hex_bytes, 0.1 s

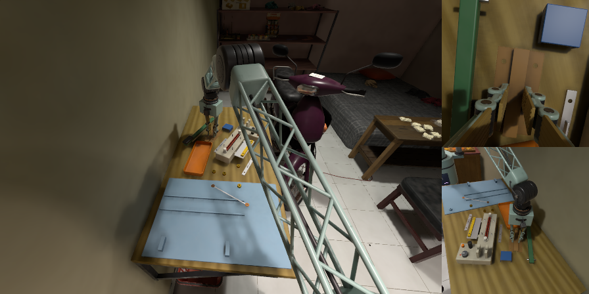R -59 732 940, 0 100 0, 87 0 -49, 25. Camera 760, 0 68 74, 100 0 0

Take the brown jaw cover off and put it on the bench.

801801800800800800C86
